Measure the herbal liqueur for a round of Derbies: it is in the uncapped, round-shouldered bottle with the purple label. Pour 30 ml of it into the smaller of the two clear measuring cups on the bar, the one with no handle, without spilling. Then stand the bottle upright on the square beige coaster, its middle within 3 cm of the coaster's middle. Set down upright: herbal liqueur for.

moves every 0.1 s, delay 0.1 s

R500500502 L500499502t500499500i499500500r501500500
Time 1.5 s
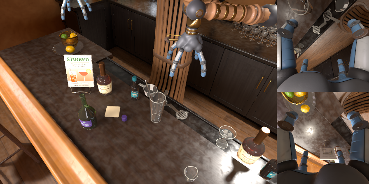C543 R389633600500600500570500429195t500390679i609500679m500609679r391500679e481579555 L559648462500600500430500571195t500610679i610500679m500390679r390500679e658593491

L494497501499500500500t500494500i494500500m500506500r506500500
L484494500498501500500t500488500i488500500m500512500r512500500
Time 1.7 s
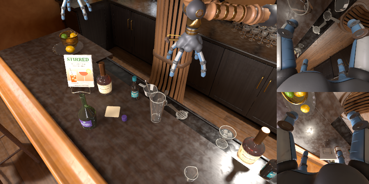C543 R389633600500600500570500429195t500390679i609500679m500609679r391500679e481579555 L559648462500600500430500571195t500609679i609500679m500391679r391500679e658593491

L471490500497502500500t500489500i488500500m500512500r511500500
L460488499496502501500t500491500i489500500m500511500r511500500
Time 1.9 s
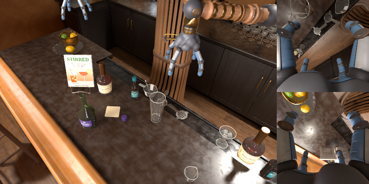C543 R389633600500600500570500429195t500390679i609500679m500609679r391500679e481579555 L555646461500600498431501572181t500600679i600500679m500400679r400500679e656593489

L452489498494502501500t500495500i489500500m500511500r511500500
L449491498493503501500t500495500i496500500m500504500r504500500e458486477
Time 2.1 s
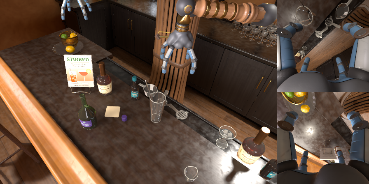C543 R389633600500600500570500429195t500390679i609500679m500609679r391500679e481579555 L545644460499600495432503573170t500595679i594500679m500406679r406500679e649590484

L448492498492503502500t500494500i496500500m500504500r504500500e456486479
R501499503 L448494499492504502500t500501500i494500500m500506500r506500500e455491480
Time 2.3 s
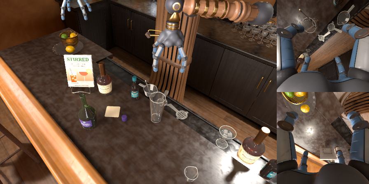C543 R389633600500600500570500429195t500390679i609500679m500609679r391500679e481579555 L533642459499599490433507574163t500592679i590500679m500410679r409500679e639587479

L448498499491504502500t500490501i475500500m500525500r525500500e454493482
L448501499490504502500t500499500i499500500m500501500r501500500e453494484
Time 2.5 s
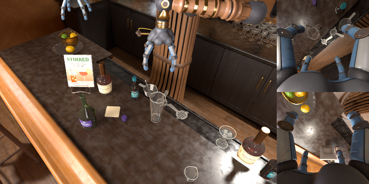C543 R389633600500600500570500429195t500390679i609500679m500609679r391500679e481579555 L521641458497599484436511576158t500591679i586500679m500414679r414500679e630584475

L448503499490504502500t500492500i495500500m500506500r506500500e453496486
L448505499491504502500t500502499i512500499m500488499r488500499e453498488
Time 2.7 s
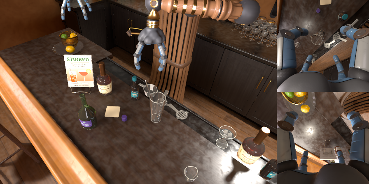C543 R389633600500600500570500429195t500390679i609500679m500609679r391500679e481579555 L510642457496597477438515577146t500587680i579500680m500421680r421500680e619582471

L448507499490505502500e452500490
L448509499490505503500e452501492
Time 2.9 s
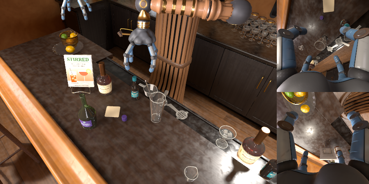C543 R389633600500600500570500429195t500390679i609500679m500609679r391500679e481579555 L498643456495596471440520577149t500586679i583500679m500418679r418500679e609581469

L449511499490504503500
L449512499490504502500
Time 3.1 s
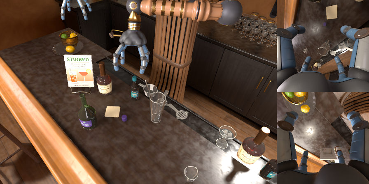C543 R389633600500600500570500429195t500390679i609500679m500609679r391500679e481579555 L486646455492593465442524578155t500587679i587500679m500413679r413500679e598581467

L450514499491504502500e451508497
L450515499491504502500e454509499
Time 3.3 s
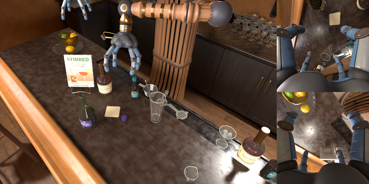C543 R389633600500600500570500429195t500390679i609500679m500609679r391500679e481579555 L475649455490591459444529578155t500588679i587500679m500413679r413500679e587582466

L451518498491504502500e454511501
L452520498492504502500e454513503
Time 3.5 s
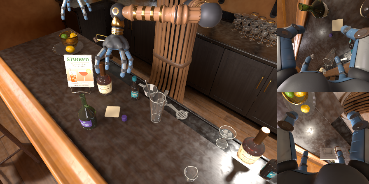C543 R389633600500600500570500429195t500390679i609500679m500609679r391500679e481579555 L464652454488588454446533577155t500588679i587500679m500413679r413500679e577583466

L454523497493504502500e455517504
L455526496493503502500e456522505
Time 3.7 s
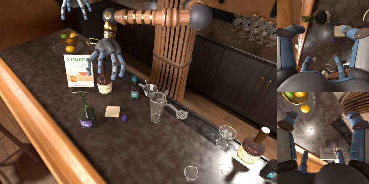C543 R389633600500600500570500429195t500390679i609500679m500609679r391500679e481579555 L453657453487585450447537577155t500588679i587500679m500413679r413500679e567585467

L460530495495502502500e462524505
L467533494497502501500e468526505
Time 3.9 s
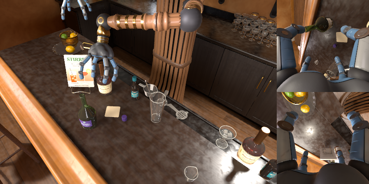C543 R389633600500600500570500429195t500390679i609500679m500609679r391500679e481579555 L443663451485583446448540576155t500588679i587500679m500413679r413500679e557589468

L478531493e477523504
L489526494
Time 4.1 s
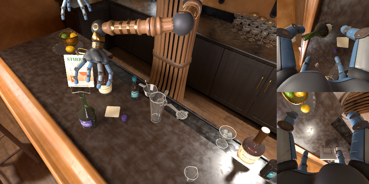C543 R389633600500600500570500429195t500390679i609500679m500609679r391500679e481579555 L436670450485582445449541576155t500588679i587500679m500413679r413500679e550594469

L497516496
hold
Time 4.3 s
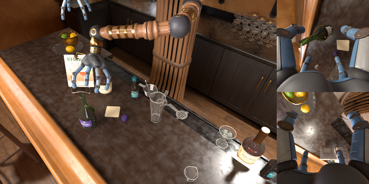C543 R389633600500600500570500429195t500390679i609500679m500609679r391500679e481579555 L434675448485582445449541576155t500588679i587500679m500413679r413500679e547598470

hold
hold
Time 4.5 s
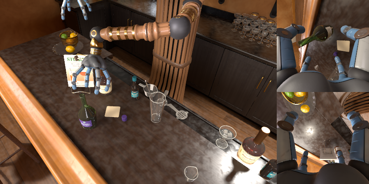C543 R389633600500600500570500429195t500390679i609500679m500609679r391500679e481579555 L434676448484582445449541576155t500588679i587500679m500413679r413500679e547599469

hold
hold
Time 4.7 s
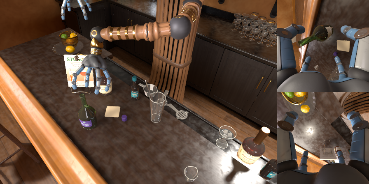C543 R389633600500600500570500429195t500390679i609500679m500609679r391500679e481579555 L434676448484582445449541576155t500588679i587500679m500413679r413500679e547599469

hold
L501499503
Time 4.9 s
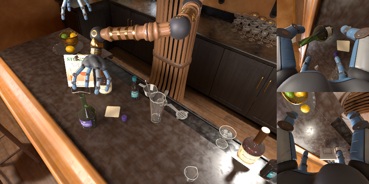C543 R389633600500600500570500429195t500390679i609500679m500609679r391500679e481579555 L434676448484582445449541576155t500588679i587500679m500413679r413500679e547599469

hold
hold
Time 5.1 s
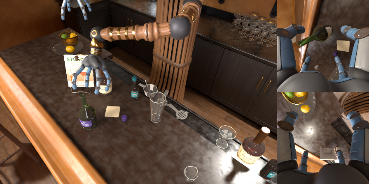C543 R389633600500600500570500429195t500390679i609500679m500609679r391500679e481579555 L434676448484582445449541576155t500588679i587500679m500413679r413500679e547599469

hold
L500500501t500497500i499500500m500501500r501500500
L499505498t500491500i494500500m500506500r506500500
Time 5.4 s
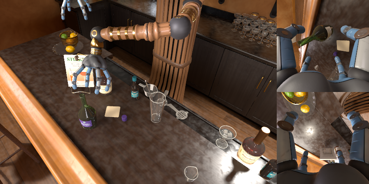C543 R389633600500600500570500429195t500390679i609500679m500609679r391500679e481579555 L434676448484582445449541576155t500588679i587500679m500413679r413500679e547599469

L498510494t500492500
L497516491t500497500i494500500m500506500r506500500
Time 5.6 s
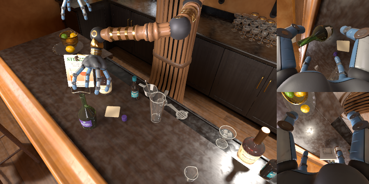C543 R389633600500600500570500429195t500390679i609500679m500609679r391500679e481579555 L434677447484582445449541576150t500584679i586500679m500414679r414500679e547600469

L496521488i496500500m500504500r504500500e494516501
L496526485r503500500e491518502
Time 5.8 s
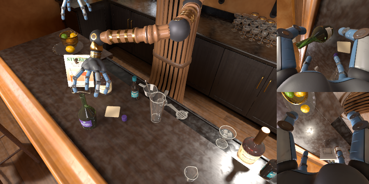C543 R389633600500600500570500429195t500390679i609500679m500609679r391500679e481579555 L433681445484582445449541576142t500580679i582500679m500418679r418500679e546602469

L495530483t500499500e493521502
L495532482i494500500m500506500r506500500e492523503
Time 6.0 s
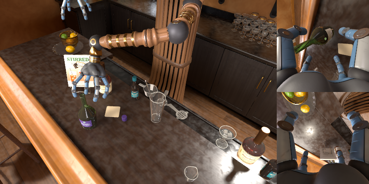C543 R389633600500600500570500429195t500390679i609500679m500609679r391500679e481579555 L432686442484582445449541576141t500581679i580500678m500420679r420500679e545606470

L495531482t500490500i483500500m500517500r517500500e490523504
L495531483t500498500i497500500m500503500r503500500e489523505
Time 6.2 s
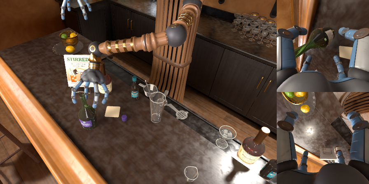C543 R389633600500600500570500429195t500390679i609500679m500609679r391500679e481579555 L431694437484582445449541576139t500580679i578500678m500421679r422500679e544610470

L495528483t500501500i505500500m500495500r495500500e491522505
L496525486e492521505
